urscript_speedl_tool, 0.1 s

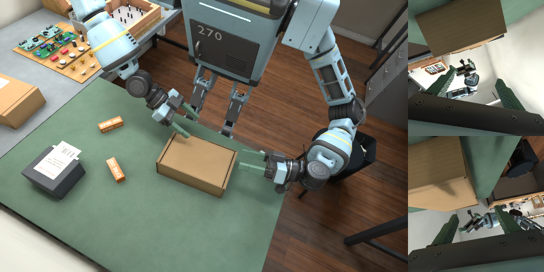R 32 644 491, 80 53 -29, 34 -1 94, 76. L 198 632 364, -96 11 27, -28 -53 -80, 86. Base. Camera 777, 10 82 57, 99 -12 0

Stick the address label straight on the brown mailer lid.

speedl(in_tool([0.067, -0.055, -0.099, 0.29, 0.08, -0.29]), a=5) # right
rq_move(79) # right
speedl(in_tool([0.000, 0.000, 0.000, 0.00, 0.00, 0.00]), a=5) # left
rq_move(55) # left
set_base([0.000, 0.000, 0.00])
